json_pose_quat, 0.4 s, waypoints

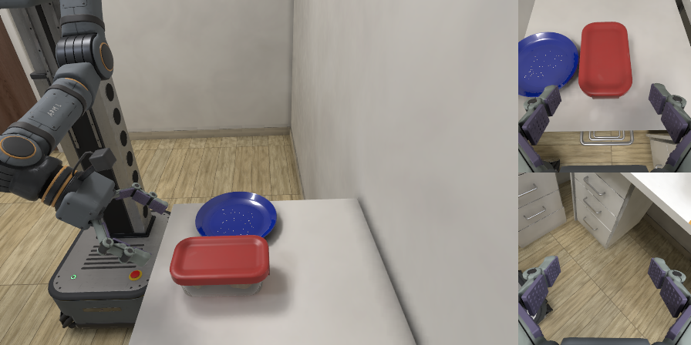R 453 -277 154, 62 47 -63, 70 -70 16, 106. L 549 422 125, 0 78 -63, 100 0 0, 106. Camera 947 600 509, -83 -1 -56, 1 100 -3
{"right": {"position": [0.453, -0.277, 0.154], "rotation": [0.095, -0.820, -0.378, -0.420], "gripper": 0.106}, "left": {"position": [0.549, 0.422, 0.125], "rotation": [0.305, -0.639, -0.637, -0.304], "gripper": 0.106}}

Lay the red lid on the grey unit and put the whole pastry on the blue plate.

{"right": {"position": [0.453, -0.278, 0.108]}, "left": {"position": [0.549, 0.422, 0.079], "rotation": [0.304, -0.640, -0.637, -0.304]}}
